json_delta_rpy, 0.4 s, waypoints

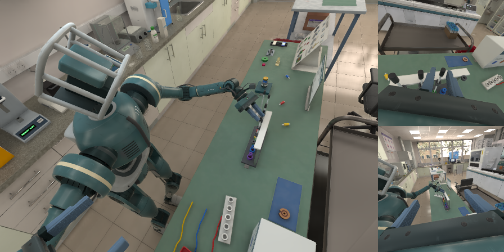R 308 -332 602, 38 92 -10, 92 -36 15, 110. L 592 316 233, 74 -47 -48, -54 -84 0, 27. Base. Camera 512 -354 924, -27 60 -75, 95 28 -12

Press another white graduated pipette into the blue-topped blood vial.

{"right": {"position": {"x": -0.1, "y": 0.3, "z": 0.1}}, "left": {"position": {"x": -29.2, "y": 65.9, "z": 16.3}, "rotation": {"roll": 0.0, "pitch": 0.0, "yaw": 9.6}}, "base": {"forward": 0.0, "left": -0.1, "turn_left": 0.0}}
